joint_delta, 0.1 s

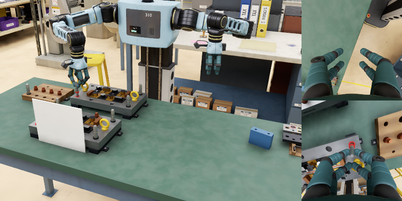R joints 76 46 -81 102 -100 91 -19, 474 -182 115, 1 -1 -100, -26 -96 1, 7, tips 18 -11 131, 19 12 131, -19 6 129, -19 -6 129. L joints 117 107 -101 128 -87 107 -140, 308 423 219, 0 1 -100, -95 -30 0, 38, tips 19 27 131, 19 -27 131, -19 -27 131, -19 28 131. Torso joints 742. Base. Camera 1655 651 717, -84 -33 -44, -37 93 1

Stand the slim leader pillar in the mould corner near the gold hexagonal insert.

R496500498499496495500493t500507497i500490495m500495498r500505498 L500500500500500500500501i500500499m500500500r500500500 B500500500
